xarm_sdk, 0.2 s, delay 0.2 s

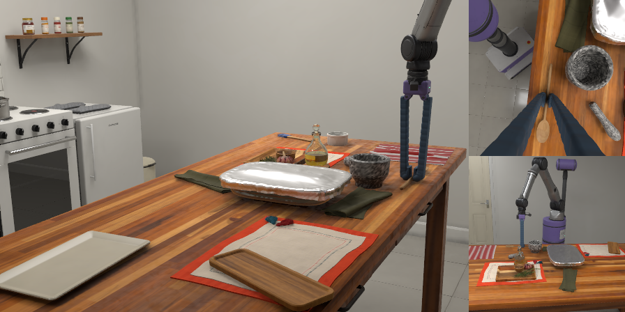R 64 -630 26, 0 0 -100, 70 -71 0, 8. Camera 1117 1059 532, -25 -94 -22, -97 26 -2
arm.set_servo_cartesian([64.3, -629.7, 26.1, 179.9, 0.0, 44.5])
arm.set_gripper_position(36)

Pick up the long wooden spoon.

arm.set_servo_cartesian([69.0, -633.1, 75.8, 179.9, -0.4, 44.0])
arm.set_gripper_position(0)
